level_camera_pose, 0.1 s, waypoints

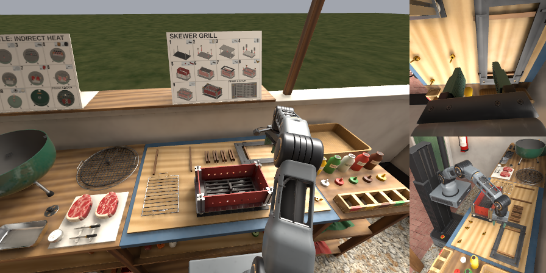R 343 565 610, -1 100 -1, -23 1 97, 56. Base. Camera 718, 0 63 77, 100 0 0
R586641402499600499477501597056 B500500500

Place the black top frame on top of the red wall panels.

R590650404500600500485500599056 B500500501
